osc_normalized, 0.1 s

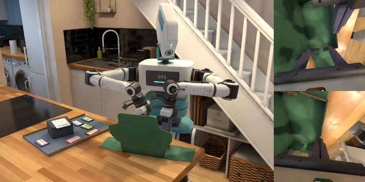R 422 36 987, 0 44 -90, -100 -1 0, 2. L 498 109 1008, 4 -7 -100, -100 0 -4, 74. Base. Camera 1603 373 1608, -90 -33 -30, -34 94 -2

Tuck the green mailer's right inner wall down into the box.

[0.000, 0.000, 0.000, 0.000, 0.000, 0.000, 0.56, -0.006, -0.004, -0.011, 0.000, 0.000, 0.000, -0.11, 0.000, 0.000, 0.000]
